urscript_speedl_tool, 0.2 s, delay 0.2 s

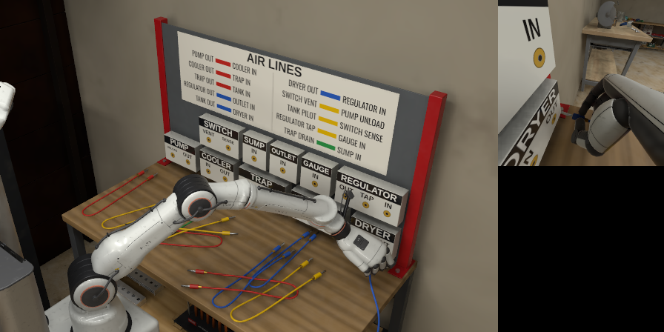R 417 1186 1314, 34 87 35, 72 0 -69, 0, tips 25 51 154, 26 79 157, 9 64 89, -15 61 79, -32 60 72. Base. Camera 1251, 0 53 85, 100 0 0

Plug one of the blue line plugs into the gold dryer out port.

speedl(in_tool([-0.002, -0.017, 0.041, 0.09, -0.10, -0.15]), a=5)
rq_move(254)
set_thumb([0.005, 0.000, -0.005])
set_index([0.000, 0.000, 0.000])
set_middle([0.000, 0.000, 0.000])
set_ring([0.000, 0.000, 0.000])
set_little([0.000, 0.000, 0.000])
set_base([0.000, 0.000, 0.00])
